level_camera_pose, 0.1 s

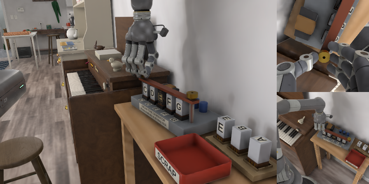R 12 194 832, 0 100 0, -68 0 -73, 25, tips 0 -22 175, 30 20 177, 0 25 178, -30 22 177. Camera 1130, -1 32 95, 100 4 0
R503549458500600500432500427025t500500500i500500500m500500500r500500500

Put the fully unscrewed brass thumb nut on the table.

R503548458500600500455500411010t500508498i500496500m500491498r500496499
